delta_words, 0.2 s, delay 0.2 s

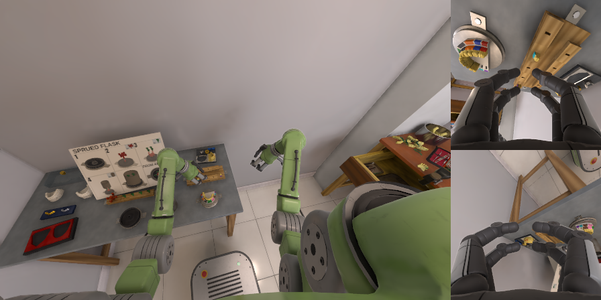R 159 636 450, -39 89 24, -46 4 -89, 19, tips 19 -17 130, 18 17 131, -18 17 131, -18 -17 131. L -129 699 401, 37 90 22, -52 1 86, 18, tips 19 17 147, 18 -17 147, -18 -17 147, -18 17 147. Base. Camera 779, 0 77 64, 100 0 0

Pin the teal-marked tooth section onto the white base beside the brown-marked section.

R right 0 close 1t500500500i500500500m500500500r500500500 L left 10 down 25 away 13 tipaway 1 cw 16 open 1t500500500i500500500m500500500r500500500 B500500500
